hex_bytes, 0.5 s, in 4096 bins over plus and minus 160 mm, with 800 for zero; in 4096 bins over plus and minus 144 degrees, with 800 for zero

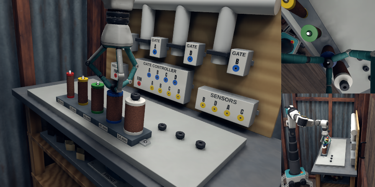R -58 224 612, 0 100 1, 96 0 -27, 20, tips 0 -16 166, 16 6 167, -13 10 166. Base. Camera 1196, 2 32 95, 100 -7 0

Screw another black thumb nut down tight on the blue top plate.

7FD7F78007FD7FF965F808008008007F281B8017EA7E27FF800800800
